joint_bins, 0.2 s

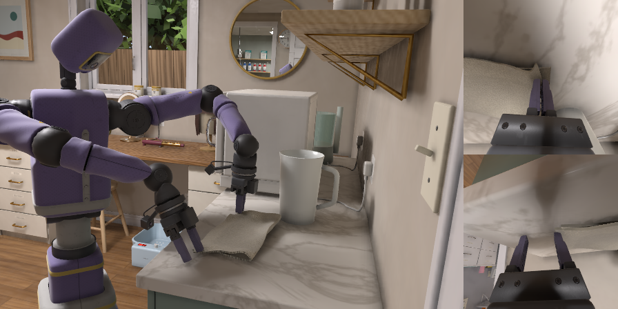R joints 88 -20 -110 55 -109 50 -128, 407 198 897, 40 30 -86, -59 81 1, 43. L joints 2 106 -27 100 105 -61 38, 255 407 916, -4 -4 -100, -59 81 0, 2. Torso joints 368. Camera 1111 -113 1280, -85 48 -21, 49 87 4

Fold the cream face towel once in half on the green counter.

128 128 128 128 128 128 128 164 131 131 127 129 131 126 127 0 128
